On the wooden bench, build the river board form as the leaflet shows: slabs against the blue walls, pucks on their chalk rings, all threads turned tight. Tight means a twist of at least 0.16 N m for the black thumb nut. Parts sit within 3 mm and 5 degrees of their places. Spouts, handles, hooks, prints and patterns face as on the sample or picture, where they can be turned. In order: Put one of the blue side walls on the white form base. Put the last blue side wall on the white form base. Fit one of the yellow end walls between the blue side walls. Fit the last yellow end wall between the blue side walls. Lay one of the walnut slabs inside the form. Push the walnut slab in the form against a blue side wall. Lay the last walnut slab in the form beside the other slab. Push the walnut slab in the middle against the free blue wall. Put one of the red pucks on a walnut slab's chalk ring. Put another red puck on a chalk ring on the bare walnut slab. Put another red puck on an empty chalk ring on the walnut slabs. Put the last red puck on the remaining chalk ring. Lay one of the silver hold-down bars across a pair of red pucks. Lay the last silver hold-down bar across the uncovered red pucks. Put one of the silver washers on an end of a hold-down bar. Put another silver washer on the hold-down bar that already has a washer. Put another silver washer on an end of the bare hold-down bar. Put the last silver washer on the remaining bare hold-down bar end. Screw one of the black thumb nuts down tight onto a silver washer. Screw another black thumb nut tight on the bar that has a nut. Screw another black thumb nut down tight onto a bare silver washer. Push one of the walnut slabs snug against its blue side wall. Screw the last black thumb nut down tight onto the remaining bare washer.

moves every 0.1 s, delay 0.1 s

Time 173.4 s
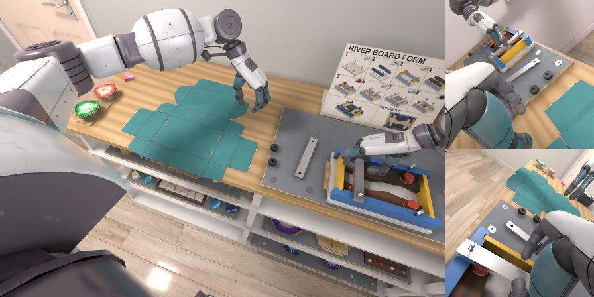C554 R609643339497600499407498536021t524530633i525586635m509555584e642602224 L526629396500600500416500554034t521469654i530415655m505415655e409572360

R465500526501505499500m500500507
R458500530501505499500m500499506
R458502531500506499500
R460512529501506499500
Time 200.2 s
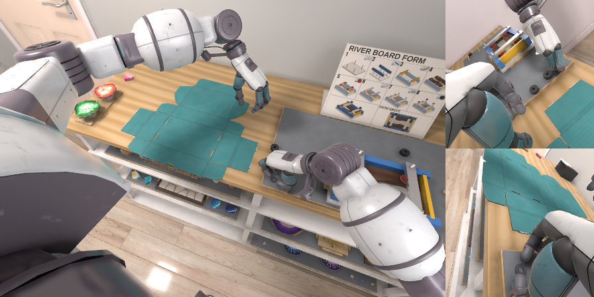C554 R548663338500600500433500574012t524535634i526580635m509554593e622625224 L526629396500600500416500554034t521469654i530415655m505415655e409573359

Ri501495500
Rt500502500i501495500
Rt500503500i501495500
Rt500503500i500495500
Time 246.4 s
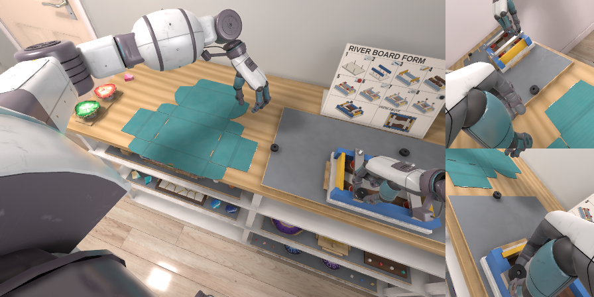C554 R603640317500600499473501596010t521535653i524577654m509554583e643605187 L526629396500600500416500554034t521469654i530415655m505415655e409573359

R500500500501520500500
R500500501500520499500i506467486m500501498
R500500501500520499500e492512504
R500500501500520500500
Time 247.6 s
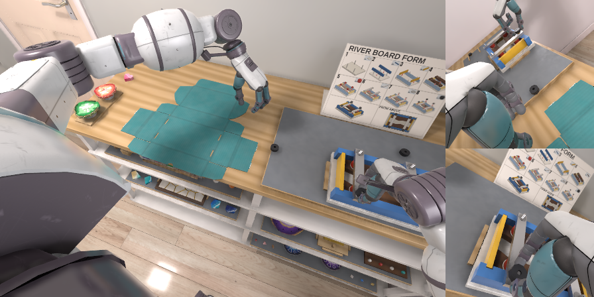C554 R604640317500600500553500585011t518535653i525576655m509555579e630621192 L526629396500600500416500554034t521469654i530415655m505415655e409572359

R501500501500513499500
R500500501499508499500
R500500501499507500500
R500500501499507500500
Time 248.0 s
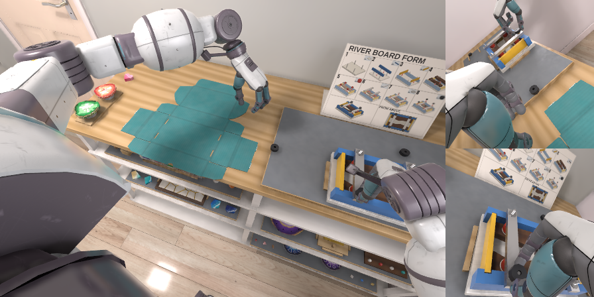C554 R604640317500600500567500575011t518535653i525576655m509556578e626626196 L526629396500600501416500554034t521469654i530415655m505415655e409572359

R500500501499507500500t512538486
R500500501499507500500e497502508
R500500501500507500500
R500500501500507499500
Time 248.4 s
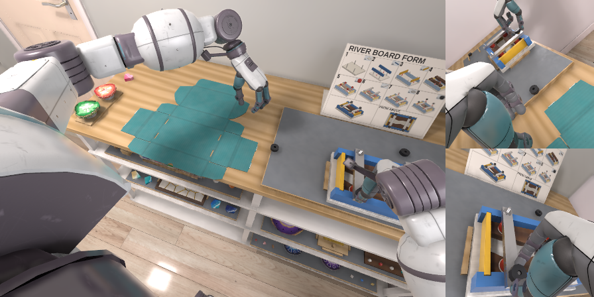C554 R604640317500600500573500568011t518535653i525576655m509556578e624627199 L526629396500600500416500554034t521469654i530415655m505415655e409573359

R500500500500500500500 L500500500
Rt513538485
hold
hold
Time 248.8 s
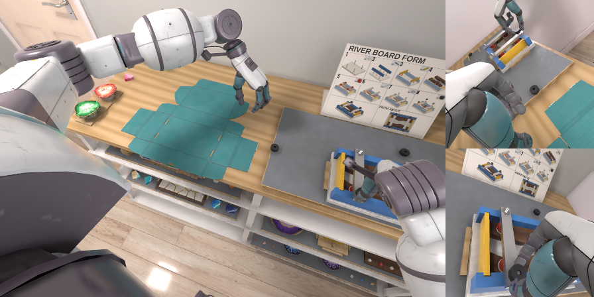C554 R604640317500600500574500567011t519535653i526576655m509556578e624628199 L526629396500600500416500554034t521469654i530415655m505415655e409572359

hold
Rt512536487i504468486
Rt506518496i501484495
R500500501500499500500t500500499i501500500
Rt500499500i500501500
R500500500500499500500
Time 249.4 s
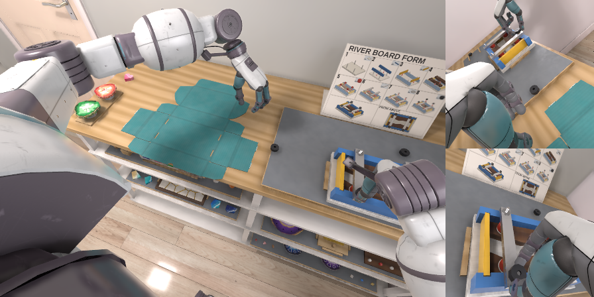C554 R604640317500600501574500568013t519533653i525577655m509556578e624627199 L526629396500600500416500554034t521469654i530415655m505415655e409572359

Rt501501500i500501500
R500499500499499500500t501500500i500501500
R500494500t501497500i499505500m500500502
R500488500t503493500i498510500m500499507
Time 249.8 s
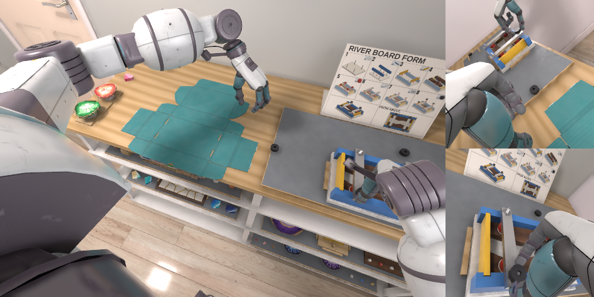C554 R604640317500600500573500569016t518532653i526579655m509556578e624627198 L526629396500600500416500554034t521469654i530415655m505415655e409572359

R500483500t503491500i497512500m500498509
R499482501t501492500i497511500m500498509
R495487505500499500500t500496500m500500507
R489494511m500500505
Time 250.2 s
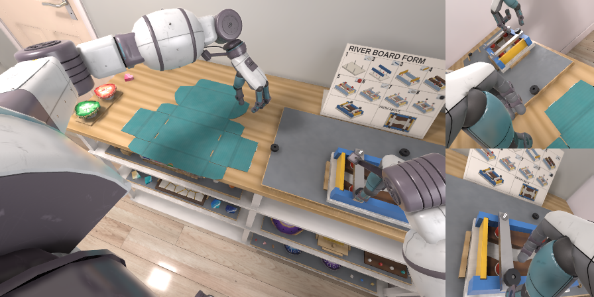C554 R604634317500600500573500569029t521523653i522591655m509554587e625626201 L526629396500600500416500554034t521469654i530415655m505415655e409572359

R480499521500497500500e493504527
R471501530500496500500e489505537
R463502537500495500500
R460504540500495500500
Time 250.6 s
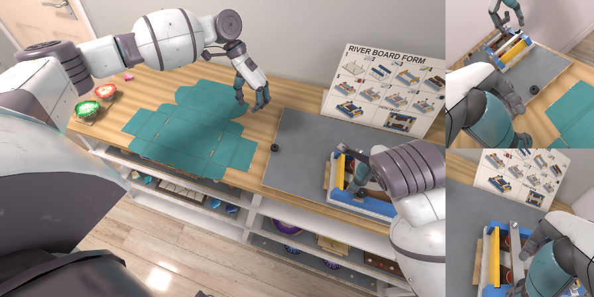C554 R597633324500600500570500571032t521522653i522594655m509554592e622628211 L526629396500600500416500554034t521469654i530415655m505415655e409572360

R459505541500494500500
R460508540500494500500e478504542
R460509540500495500500e478502540
R461511540501495500500e477502537
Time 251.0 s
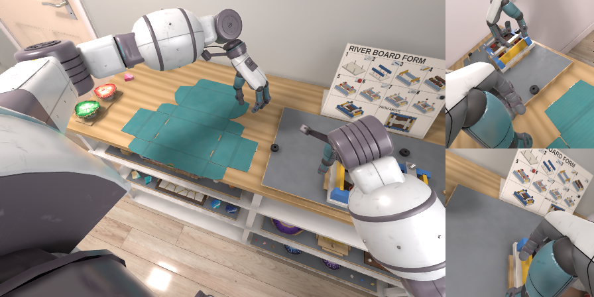C554 R581635340500600499564501576032t521522653i522594655m509554592e613630230 L526629396500600500416500554034t521469654i530415655m505415655e409572359

R460513540501495500500e475502535
R461515539500494500500e475501532
R463516537500495500500e475500529
R467517533501495500500e477500524
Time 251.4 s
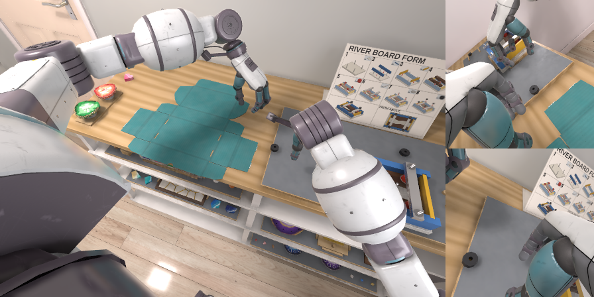C554 R564640356501600499559501581032t521522653i522594655m509554592e603631245 L526629396500600500416500554034t521469654i530415655m505415655e409572359

R474520526e482502516
R481521519501497501500
R489518511
R495516505
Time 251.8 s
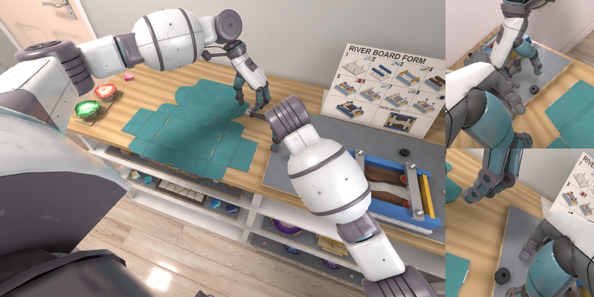C554 R553648368501600499555501584032t521522653i522594655m509554592e595631253 L526629396500600500416500554034t521469654i530415655m505415655e409572359

R499509501501500500500
R500504500
hold
hold
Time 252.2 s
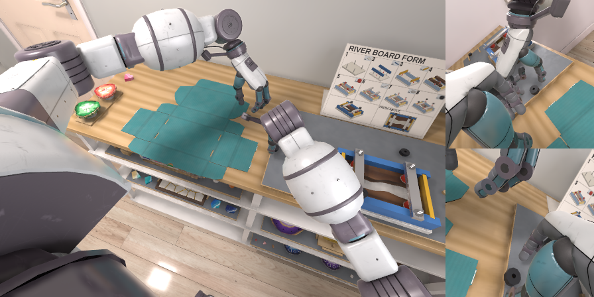C554 R552652369500600499554500584032t521522653i522594655m509554592e593632253 L526629396500600500416500554034t521469654i530415655m505415655e409572359

hold
R501506499t500505500i500495500
R502513499t500506500i500494500
R501516499i500494500
R500512500t500504500i501493500
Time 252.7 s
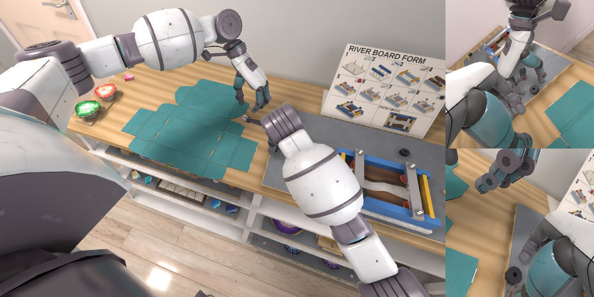C554 R552655369500600499554501584027t521525653i522591655m509554592e593633251 L526629396500600500416500554034t521469654i530415655m505415655e409572359

R500507500t500504500i501493500
Rt500504500i501493500
Rt500504500i501494500
Rt500504500i501493500
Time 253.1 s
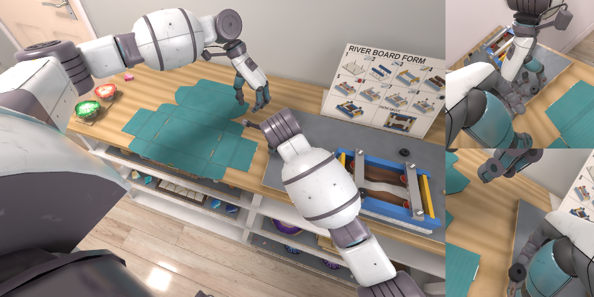C554 R552658369500600499554500584018t521530653i523583655m509554592e593634250 L526629396500600500416500554034t521469654i530415655m505415655e409572359

Rt500505500i501493500
Rt500501500i500497499
Rt501506498i501492497m500500499
Rt501512497i502486496m500500496
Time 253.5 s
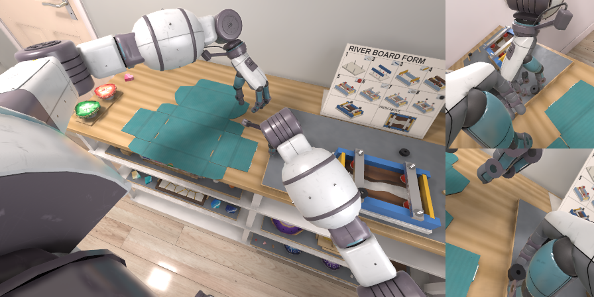C554 R552658369500600500554500584014t521533654i523580656m509554592e593634250 L526629396500600500416500554034t521469654i530415655m505415655e409572359

Rt502517496i503483495
Rt501516496m500500496
Rt501517496i502483495m500500496
Ri502483495m500500496
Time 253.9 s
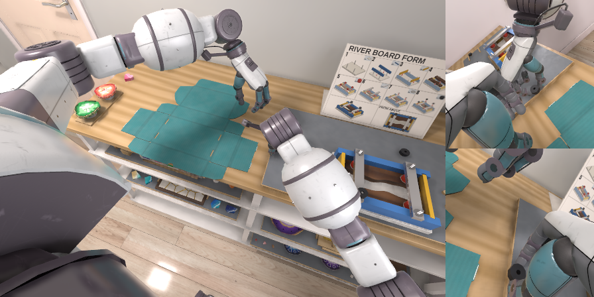C554 R552658369500600499554500584012t522534653i524578655m509554588e593634250 L526629396500600500416500554034t521469654i530415655m505415655e409572359

Rm500500496
R500499500
R500494500m500500496
R501487500500499500500
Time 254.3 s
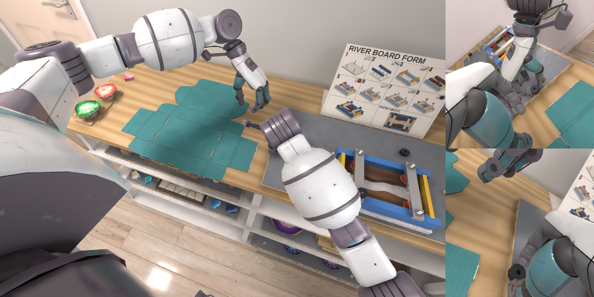C554 R552658369500600499554500584012t522534653i523578655m509554583e593634250 L526629396500600500416500554034t521469654i530415655m505415655e409572359

R507480499501496500500
R515477496500493500500m500501498e521490497
R528477494500488500500e533486490
R537478492500484501500e541483484
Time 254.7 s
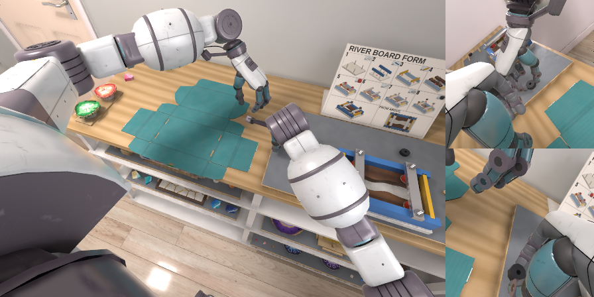C554 R555651368501600500550500587012t522534653i523578655m509555580e597632250 L526629396500600500416500554034t521469654i530415655m505415655e409572359

R542481490500481501500
R544481490500480501500
R544482491500480500500
R544484491500480501500
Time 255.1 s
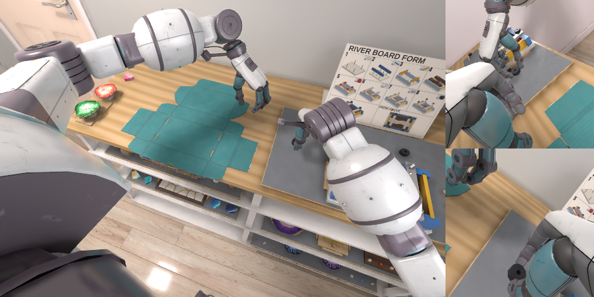C554 R570643365501600500527500596013t522534653i523578655m509555579e613624243 L526629396500600500416500554034t521469654i530415655m505415655e409572359

R543486490500480501500
R544487490500480501500
R545489490500480501500
R545490490499480501500
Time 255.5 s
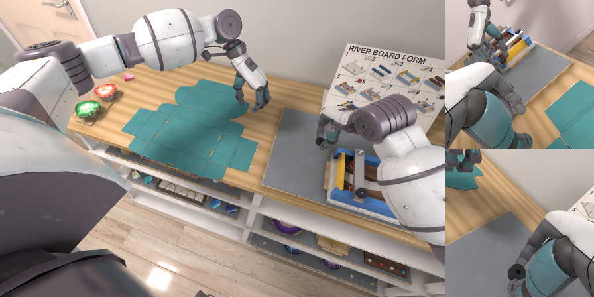C554 R587637361501600500499500600013t522534653i523578655m509555579e628616234 L526629396500600500416500554034t521469654i530415655m505415655e409573359

R544493490499480501500
R543494491500481500500
R539498491500482500500
R534499493500485501500
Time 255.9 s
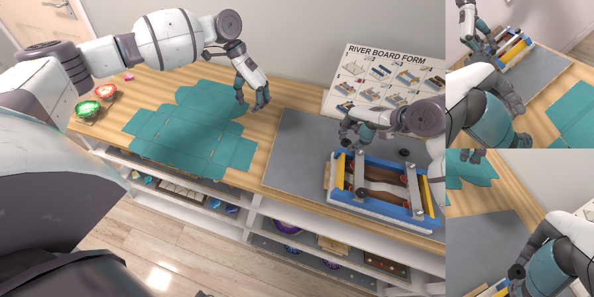C554 R605634357501600500472500596013t522534653i523578655m509555579e638606227 L526629397500600500416500554034t521469654i530415655m505415655e409572359

R526500495500488501500
R518502496499492500500
R510504497499495500500
R504505499
